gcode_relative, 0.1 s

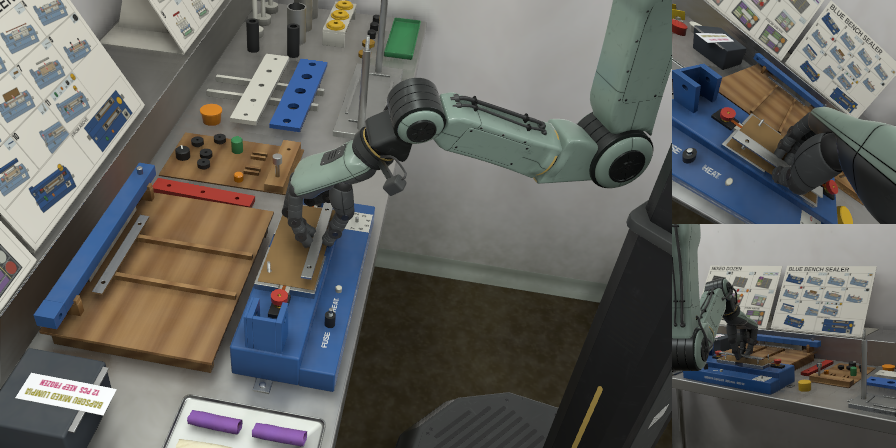R 285 361 100, 0 1 -100, 77 64 0, 11, tips 19 41 149, 30 71 150, 8 71 149, -14 51 67. Base. Camera -379 912 855, 57 -50 -65, -63 -77 4

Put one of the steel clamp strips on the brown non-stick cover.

G91 G1 X-0.9 Y-0.1 Z-0.2 A0.0 B0.0 C0.0 S0.0
M100 (thumb) -1.1 0.3 0.5
M100 (ring) 0.0 1.0 0.1
